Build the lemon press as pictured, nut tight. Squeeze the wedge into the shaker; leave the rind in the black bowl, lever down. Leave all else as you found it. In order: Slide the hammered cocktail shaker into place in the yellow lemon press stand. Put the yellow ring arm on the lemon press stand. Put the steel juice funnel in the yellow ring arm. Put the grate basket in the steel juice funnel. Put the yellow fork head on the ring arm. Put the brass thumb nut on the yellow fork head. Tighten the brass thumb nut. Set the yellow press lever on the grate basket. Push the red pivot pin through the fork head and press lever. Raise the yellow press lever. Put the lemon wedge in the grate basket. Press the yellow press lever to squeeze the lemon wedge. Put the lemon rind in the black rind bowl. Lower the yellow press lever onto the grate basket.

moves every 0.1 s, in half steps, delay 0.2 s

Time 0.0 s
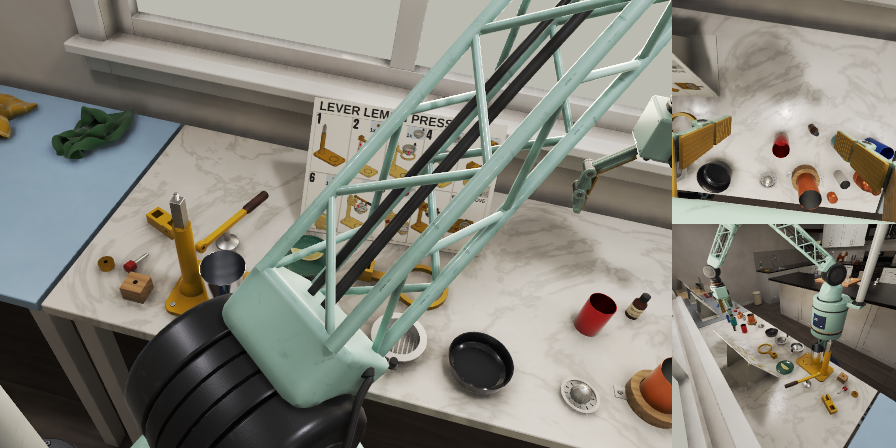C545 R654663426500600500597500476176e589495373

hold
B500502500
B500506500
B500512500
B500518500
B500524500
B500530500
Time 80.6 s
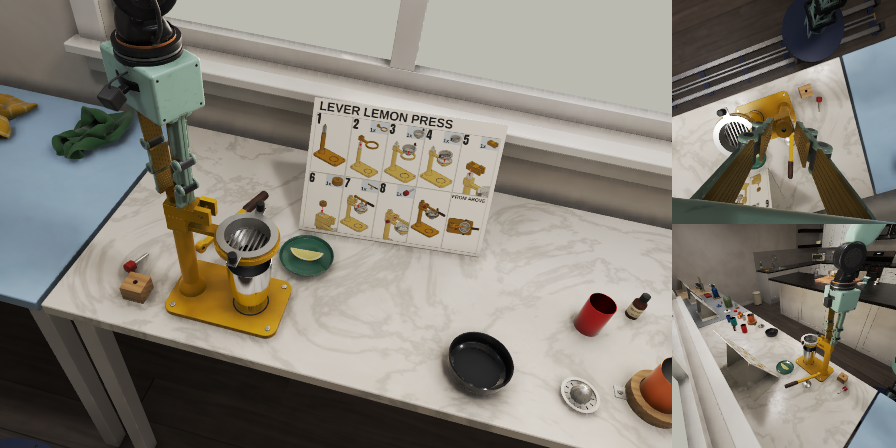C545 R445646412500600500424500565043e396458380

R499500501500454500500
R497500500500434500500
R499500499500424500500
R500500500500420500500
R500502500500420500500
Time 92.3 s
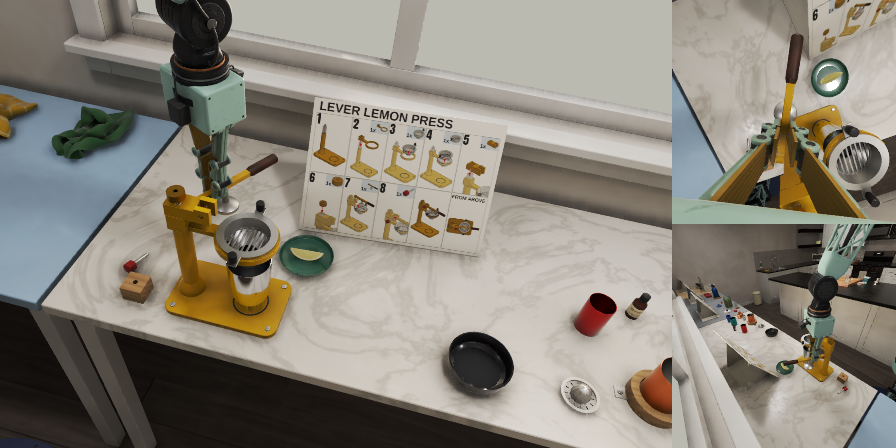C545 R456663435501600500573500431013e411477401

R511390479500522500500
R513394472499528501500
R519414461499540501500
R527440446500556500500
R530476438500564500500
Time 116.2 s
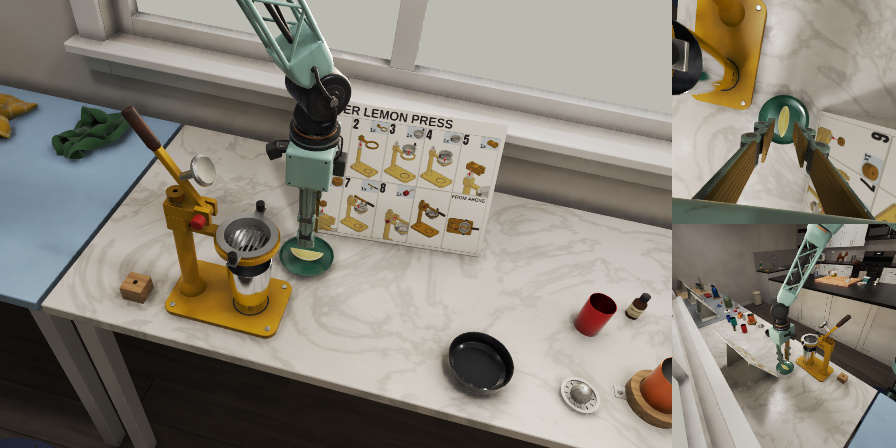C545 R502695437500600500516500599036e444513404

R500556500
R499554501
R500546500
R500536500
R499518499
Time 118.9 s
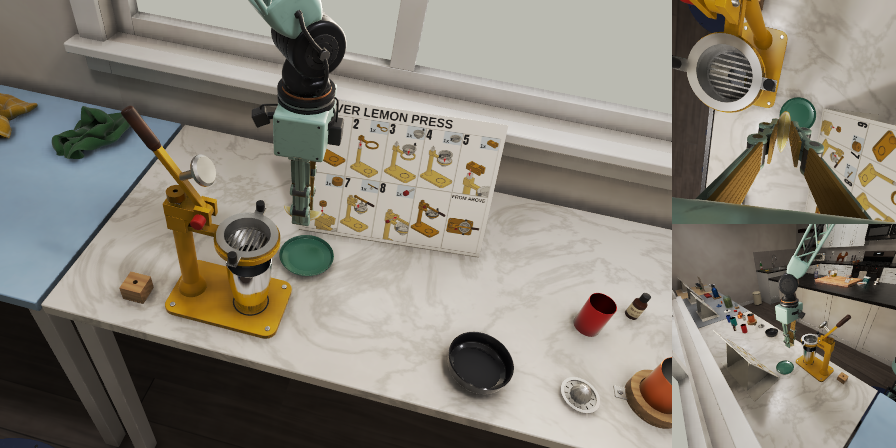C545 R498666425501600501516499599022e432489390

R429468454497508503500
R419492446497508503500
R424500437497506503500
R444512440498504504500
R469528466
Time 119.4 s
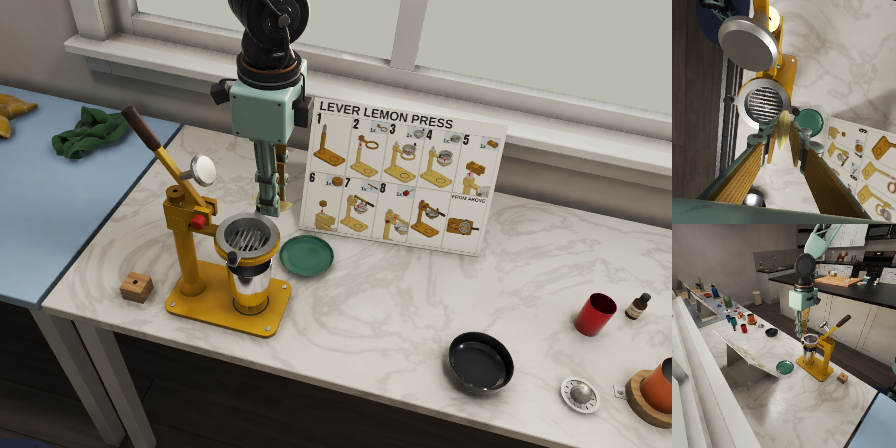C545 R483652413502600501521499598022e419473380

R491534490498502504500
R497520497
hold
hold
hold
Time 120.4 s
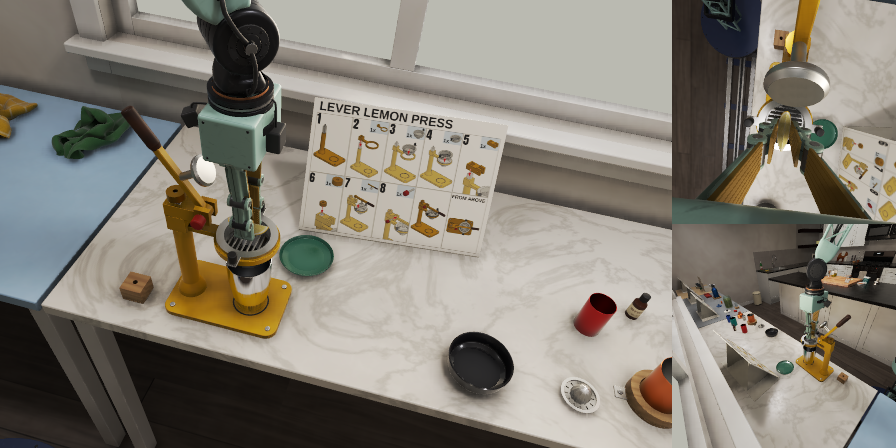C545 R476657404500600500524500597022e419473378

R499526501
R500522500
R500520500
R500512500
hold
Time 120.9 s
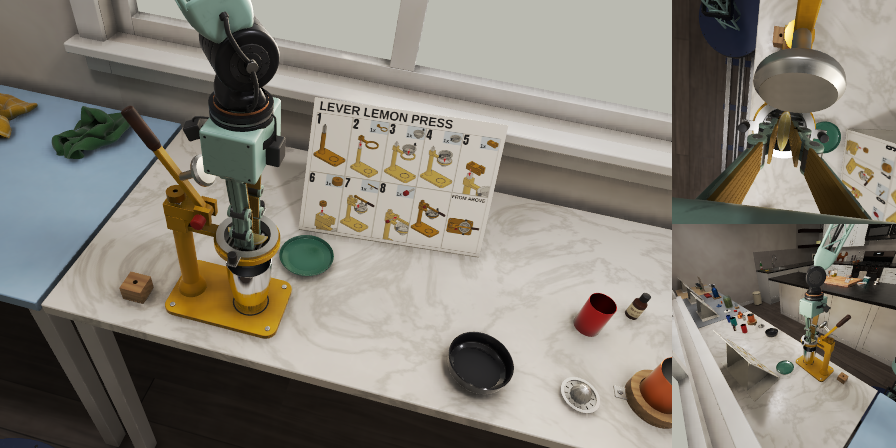C545 R475664405500600500524500597022e423477380

hold
hold
R500500500500500500510
hold
hold
hold
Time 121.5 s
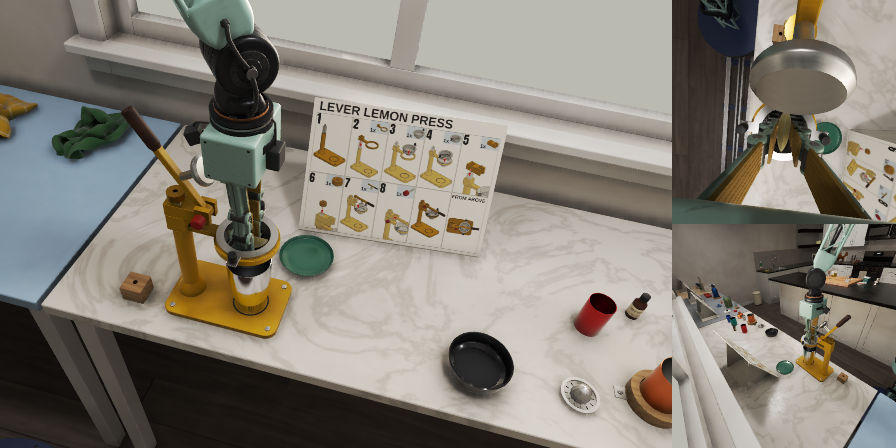C545 R475665405500600500524500597022e424477380

R500484500
R500452500
R497420500
R493400501
R489394502
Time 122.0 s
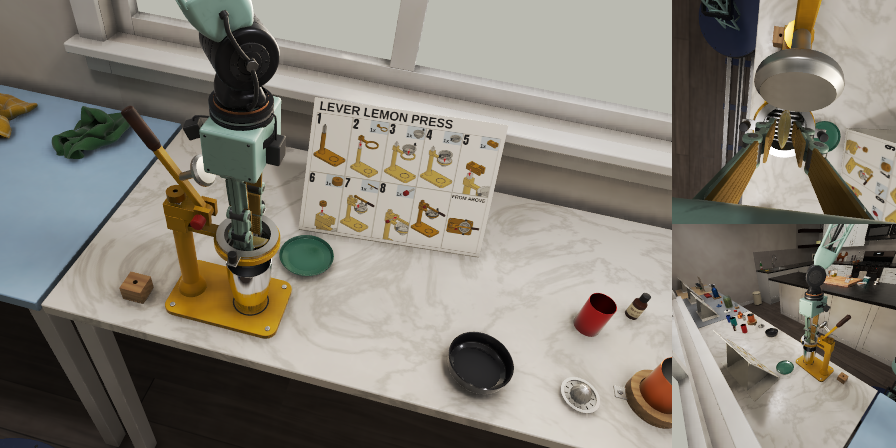C545 R475661405500600500524500597032e421475379

R487390504
R483392505
R477394507
R460406512
R435426518
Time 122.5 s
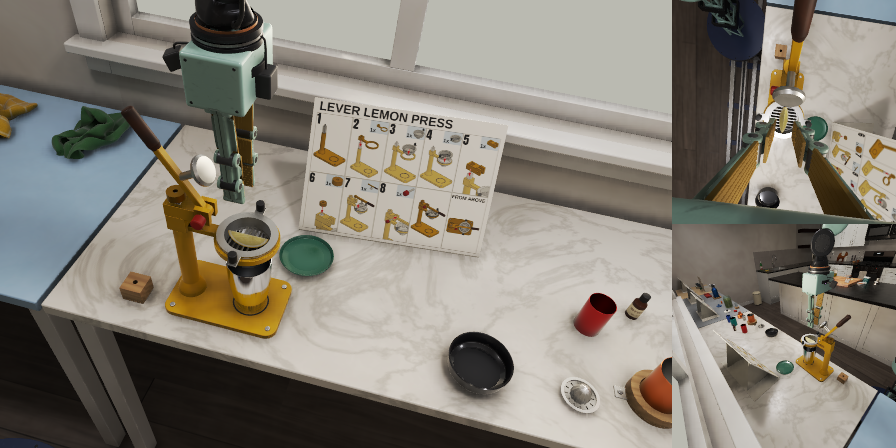C545 R472632405501600500524499597032e402459371

R414452521
R398476524
R397500526
R401516525
R427530517
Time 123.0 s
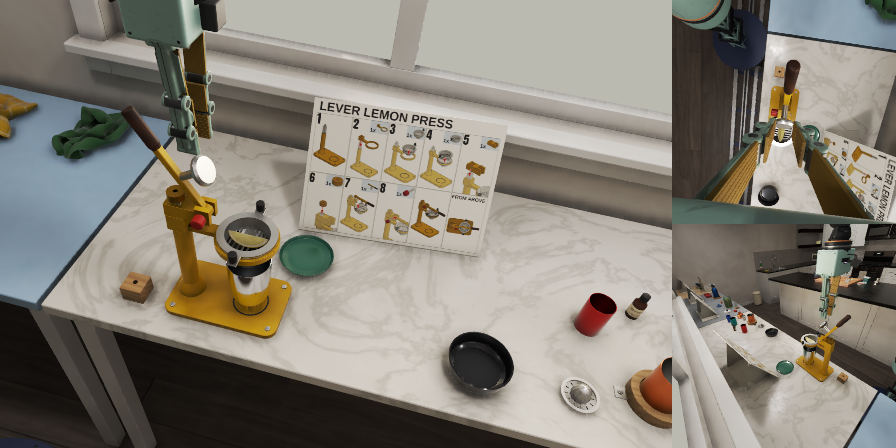C545 R454615410501600500524500597032e380448367

R464546508
R491544502501500504500
R500524500
hold
hold
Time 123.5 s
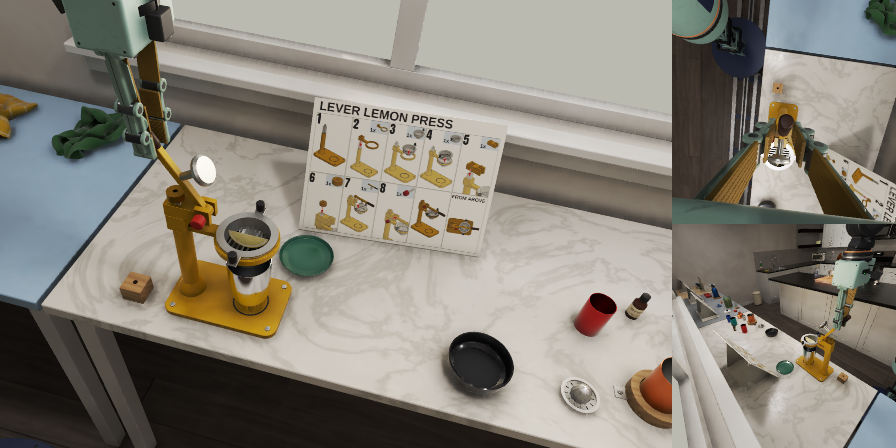C545 R439624413501600499524500597032e377447371

hold
hold
R500500500500500500485
hold
hold
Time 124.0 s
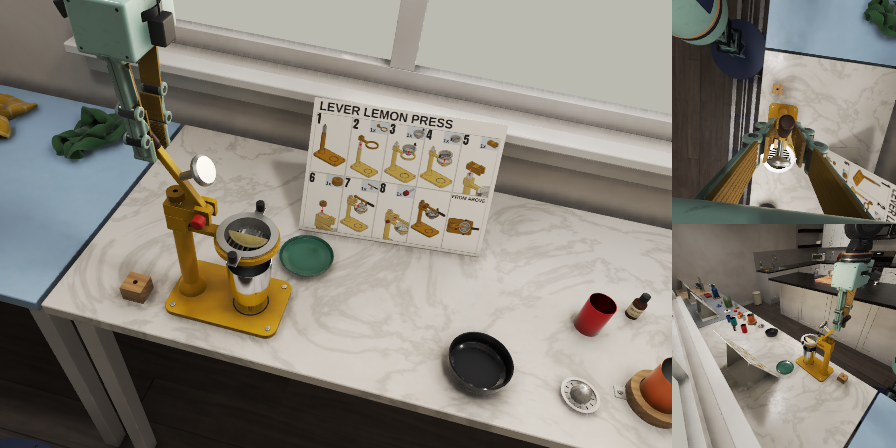C545 R438624413500600500524500597032e377448371

hold
R501498499
R517490495
R534482490500500500496
R555478486
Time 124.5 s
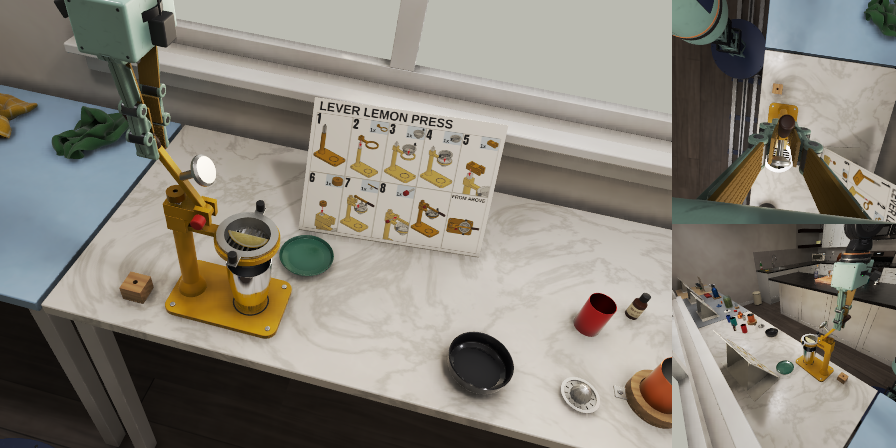C545 R439624413500600500524500597020e378448371

R569480484
R577486481
R577496481
R577506481
R575514481
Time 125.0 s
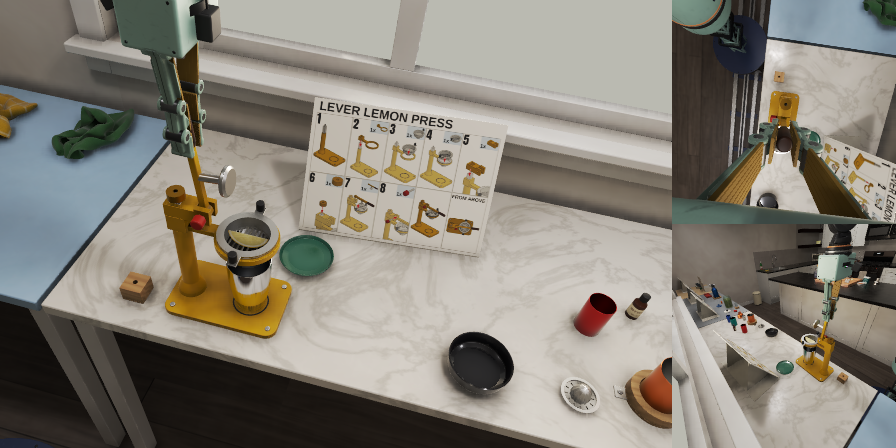C545 R456619409498600500524500597020e384449368

R573524480
R570532482
R566538484
R562546485
R555554486
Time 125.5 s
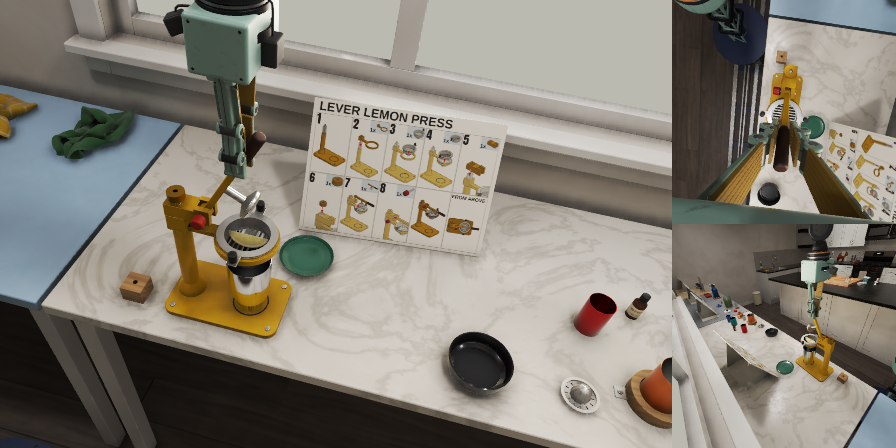C545 R475624404498600500524500597020e399456368

R549558488
R537552491
R524542494
R513520496
R504504499
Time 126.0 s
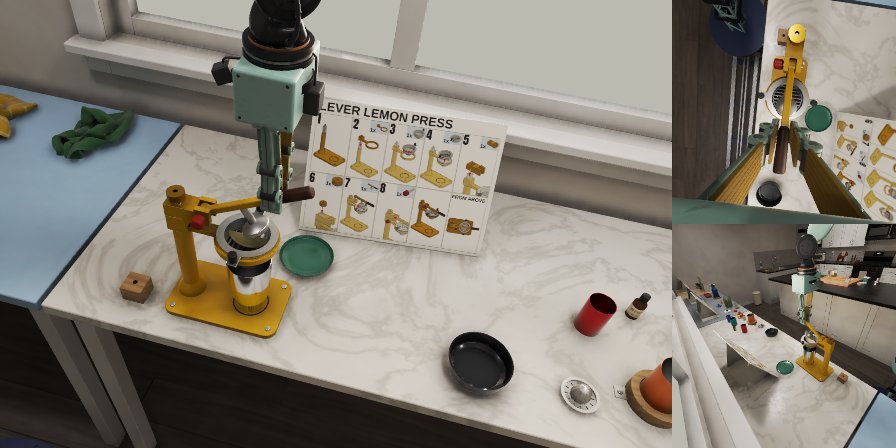C545 R488639401498600500524501597020e414467371

hold
hold
R506508500500498500490
R510518499
R511524498
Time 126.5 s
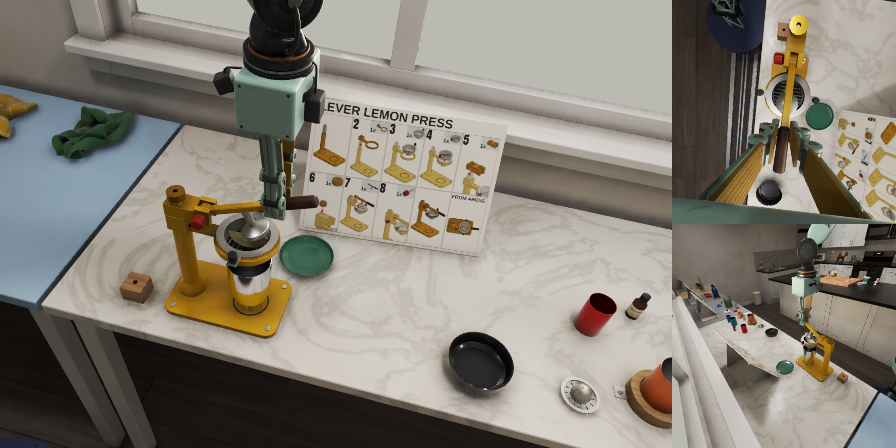C545 R489641401500600500524500597020e416468371

R509522498
R507516499
R503512500
R503510500
R503512500
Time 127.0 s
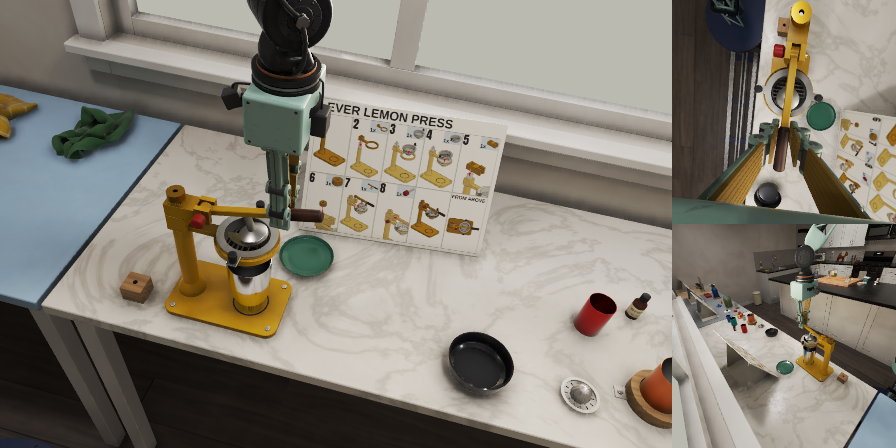C545 R491646400499600500523500597019e420471372

R503514500
R503516500
R503518497
R503518497
R501520499
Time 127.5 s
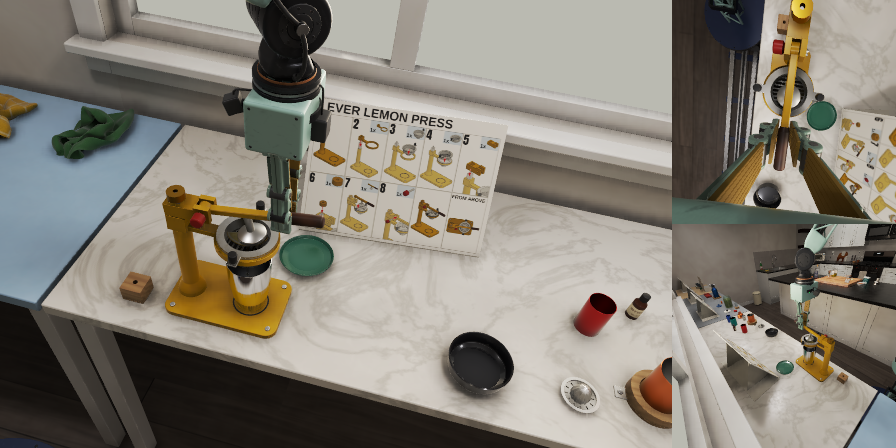C545 R491648400500600500523500597019e422473372

R503520500
R503520500
R501518499
R503518500
hold
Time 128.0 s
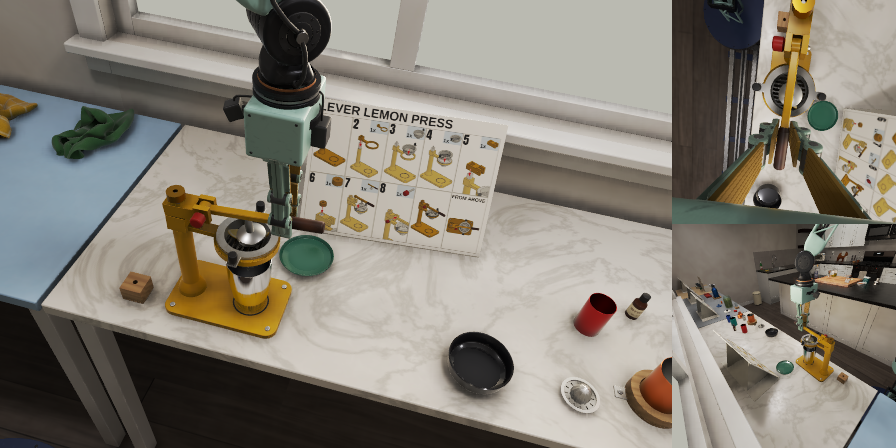C545 R492650400500600500523500597019e423474373

hold
hold
hold
hold
hold
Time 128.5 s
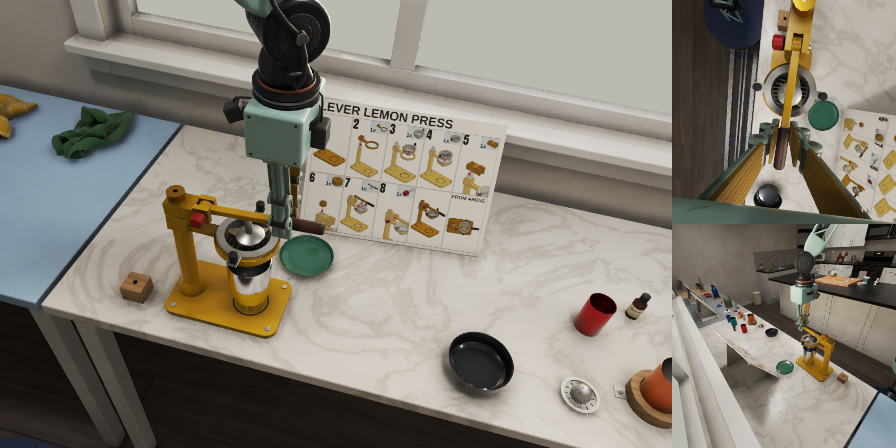C545 R492651400500600500523500597019e423474373

hold
hold
hold
hold
hold
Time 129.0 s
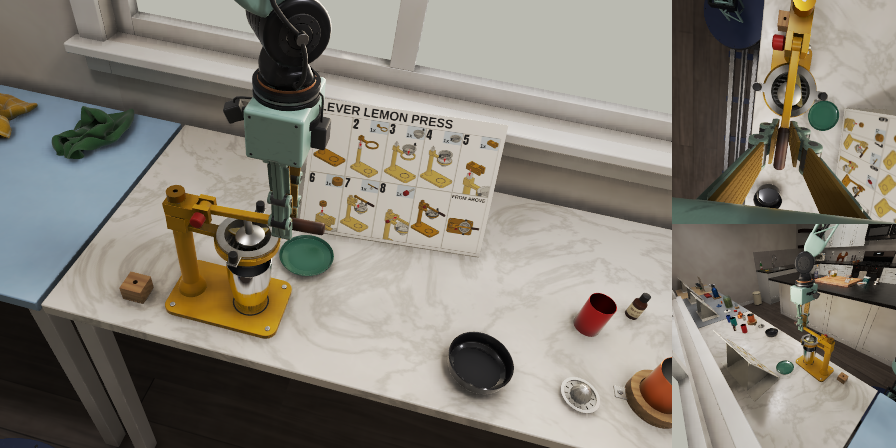C545 R492651400500600500523500597019e423474373

hold
hold
hold
hold
hold
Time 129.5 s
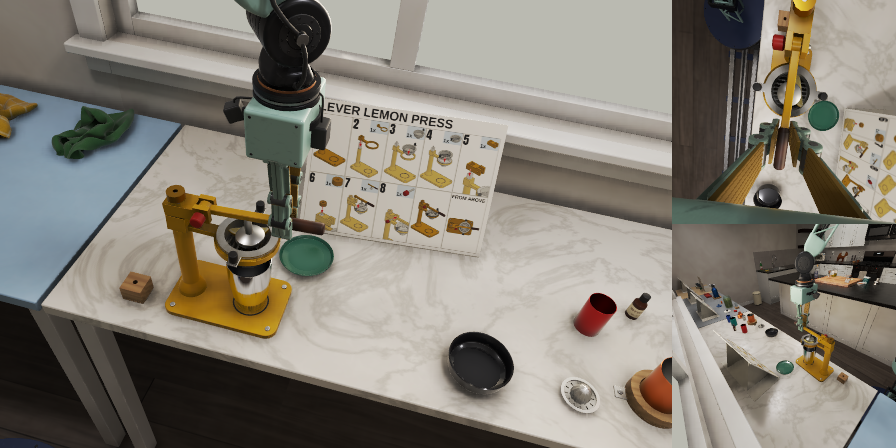C545 R492651400500600500523500597019e423474373

hold
hold
R503504500500500500506
R501496501
R501490501
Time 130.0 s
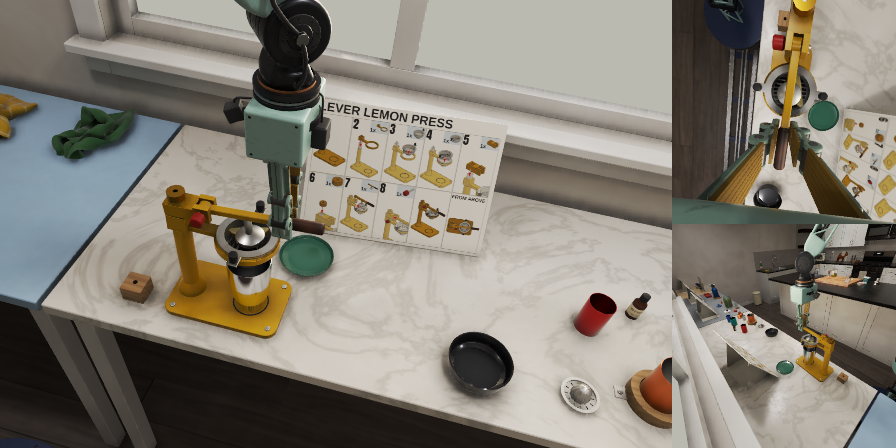C545 R492651400500600500523500597019e423474373

R499486501501500501500
R499478501
R496472501
R493464504
R488454505
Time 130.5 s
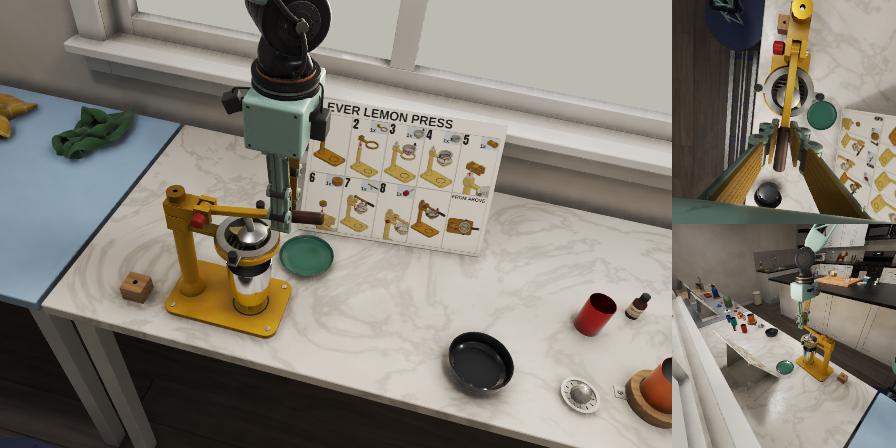C545 R491646400500600500524500597020e421472372

R476440506
R463430509
R451430512
R445436514
R437446517
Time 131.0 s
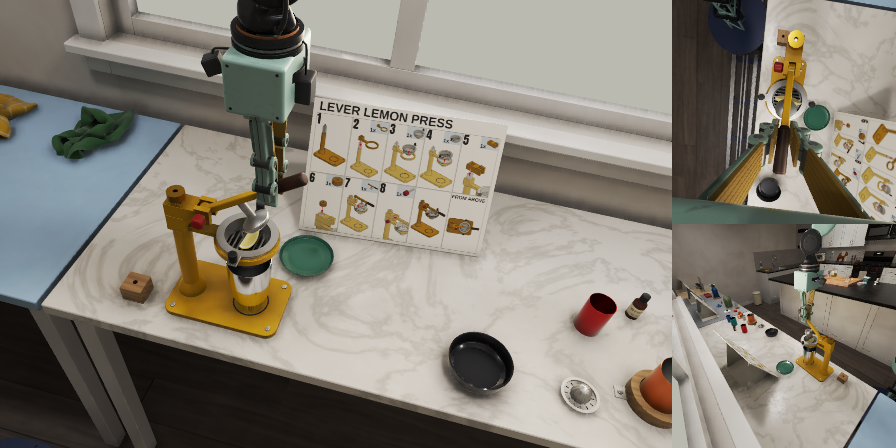C545 R484632402501600500523499597020e410464370

R430452518
R425462519
R421470520
R418482520
R417492521
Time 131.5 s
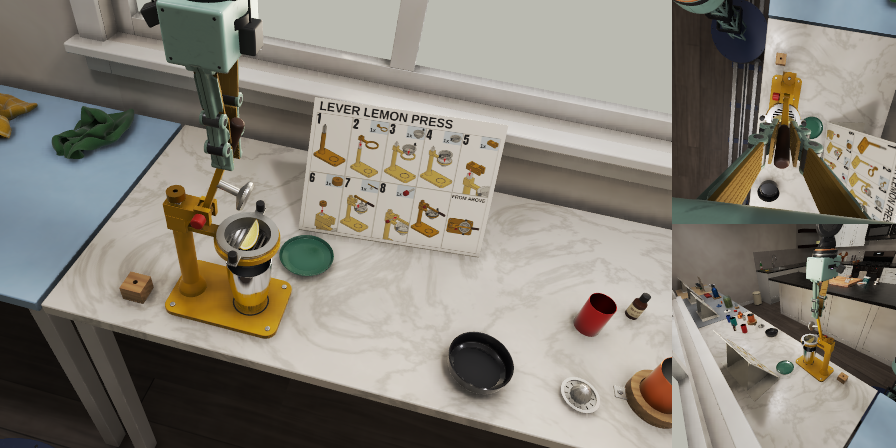C545 R467620406502600500524500597020e392453368

R418504520
R420512519
R433518515
R448516511
R473510506
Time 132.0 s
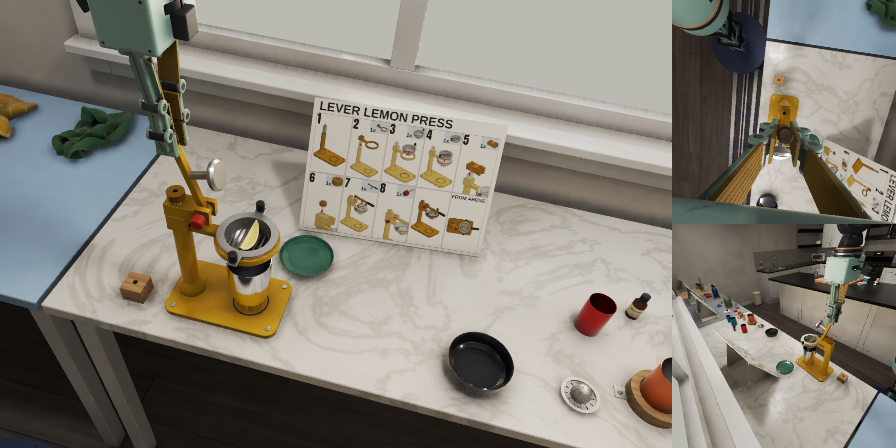C545 R445621412502600500524500597020e379448369

hold
hold
R500498500
R499500501500500500514
hold
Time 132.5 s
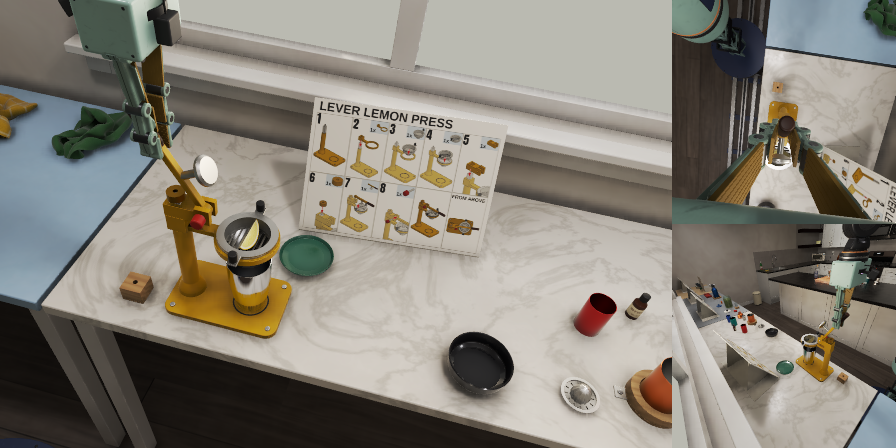C545 R440623413500600500524500597020e378448370

hold
hold
R501496499500502500500
R504470499500504500500
R510446496500512500500
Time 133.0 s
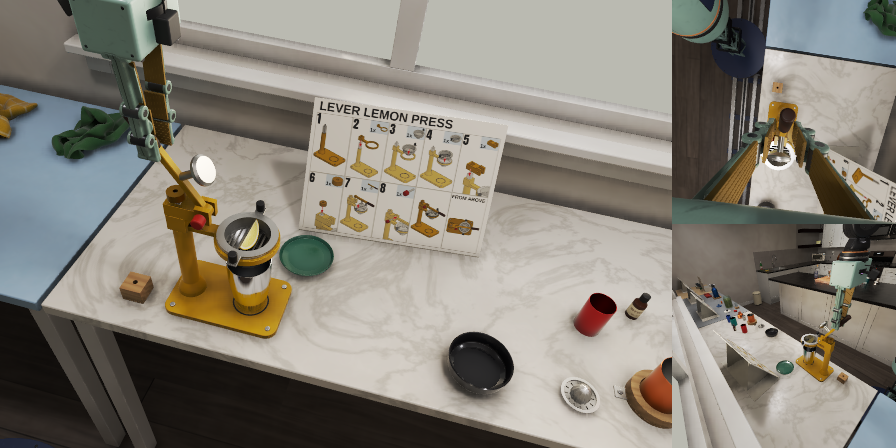C545 R440623413500600500524500597034e378448370

R527456489500532500500
R548488481499554501500
R561506478499564501500
R559508476500566500500
R558506477499566499500
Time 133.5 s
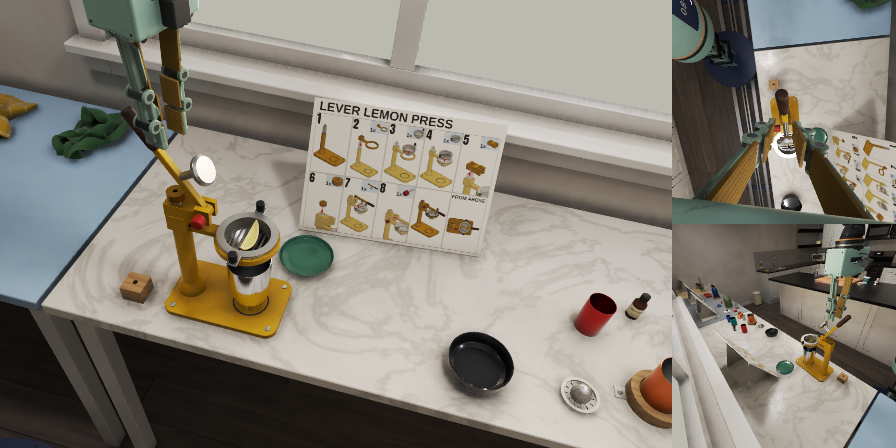C545 R448615410500600500551500586034e376446366

R558508477499564499500
R558508477499564499500
R556510476497566497500
R556512479497564497500
R555520480497564497500
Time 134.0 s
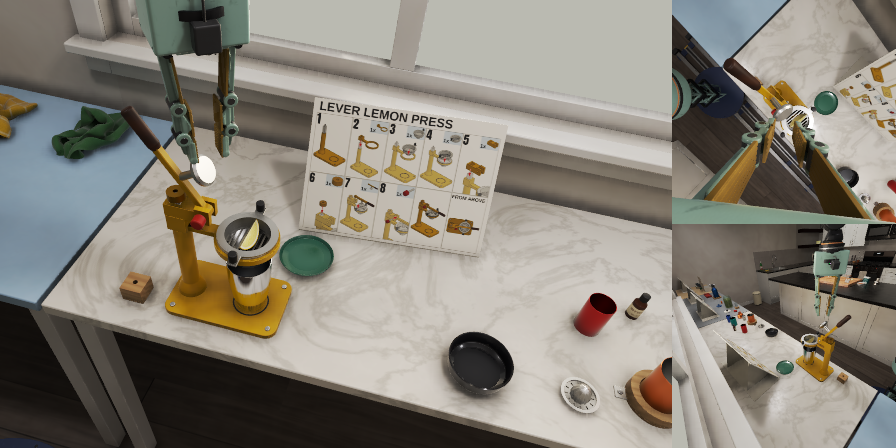C545 R464617404499600501592501540034e387450365

R555536483500564497500
R550554490500562497500
R531578499497546497500
R514596509499528496500
R498604518499512496500
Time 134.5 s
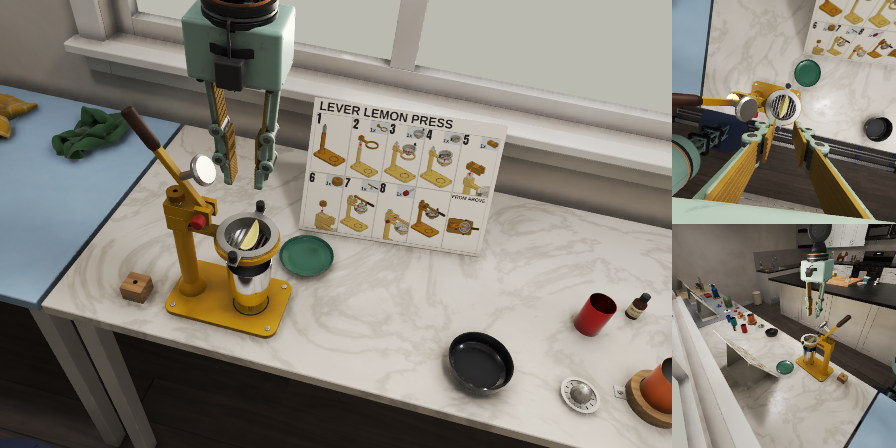C545 R478626400498600500598502481034e401457366

R489600521
R486582521
R491560514
R494530505
hold
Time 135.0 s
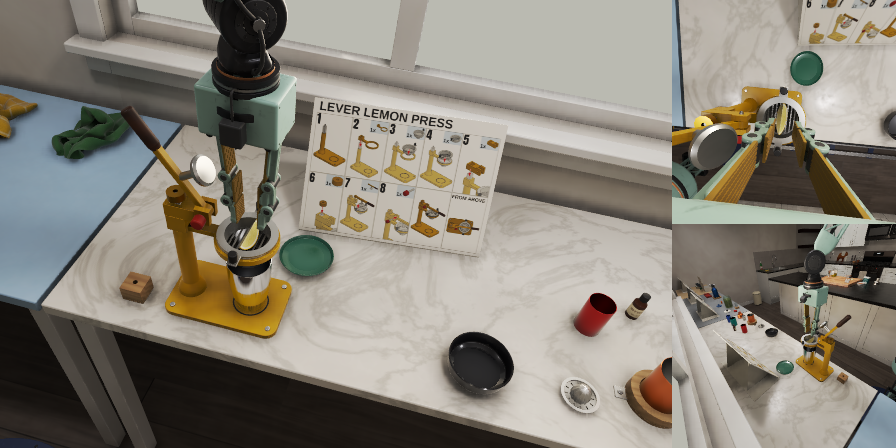C545 R477651404499600499596500473034e416469376

hold
hold
R497518500
R494534503
R497540503
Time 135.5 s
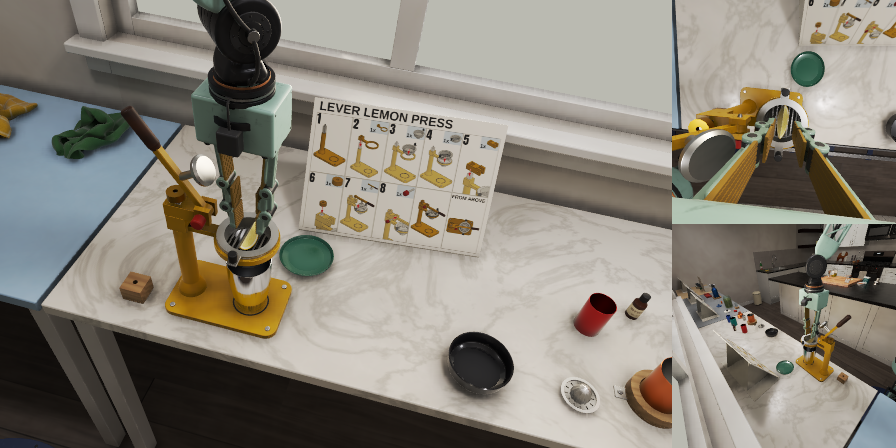C545 R476654405500600499596500473034e417471377

R499536501
R497532500
R499528501501502499500
R499516499
hold
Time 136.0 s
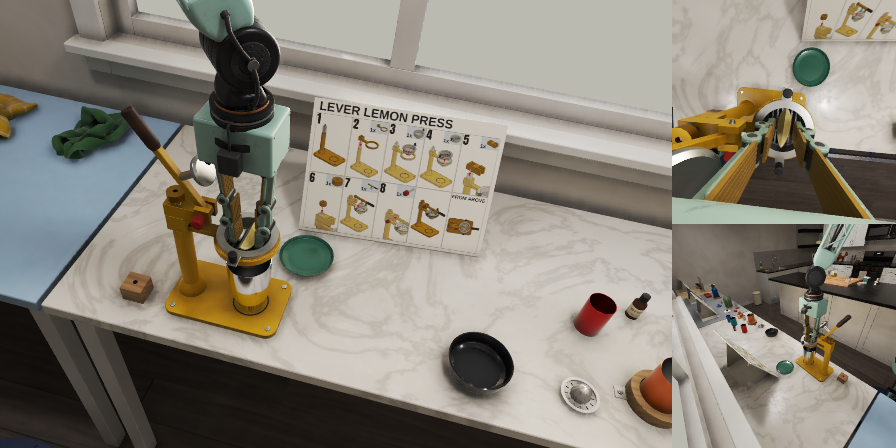C545 R476664405500600499596500473034e423476380

R500500500
hold
R500502500500500500485
hold
hold
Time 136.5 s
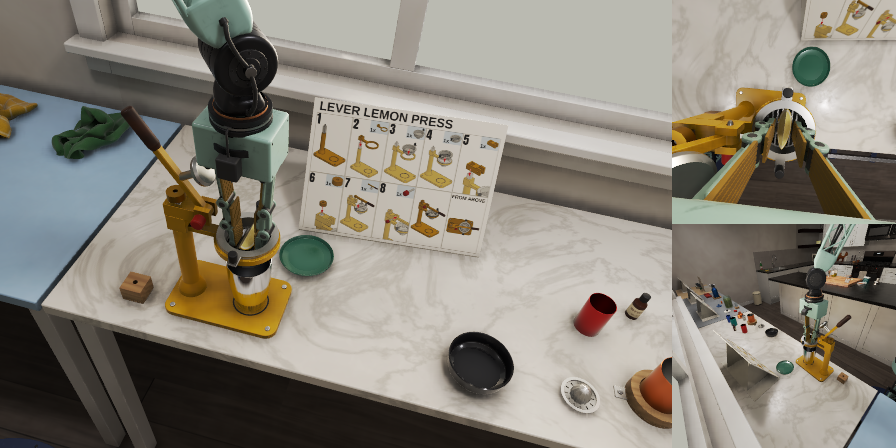C545 R475665405500600500596500472034e424477381

hold
R500498500
R500484500
R500470500500500500497
R500466500
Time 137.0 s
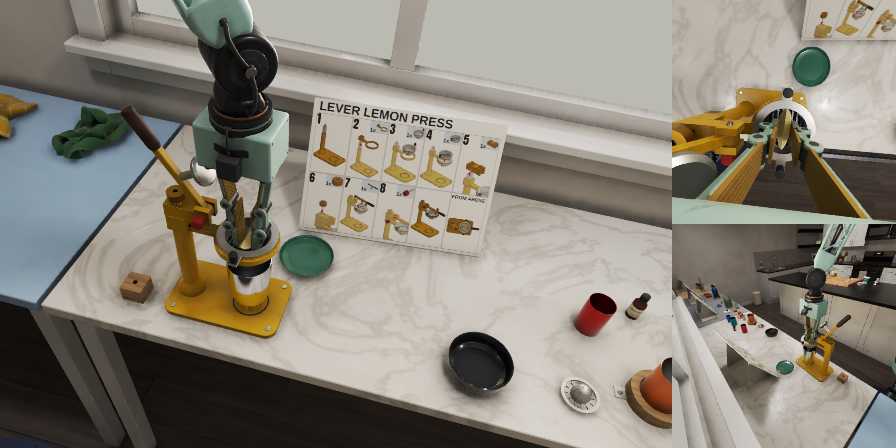C545 R475665405500600500596500472021e424477381

R500472500
R500484500
hold
hold
hold
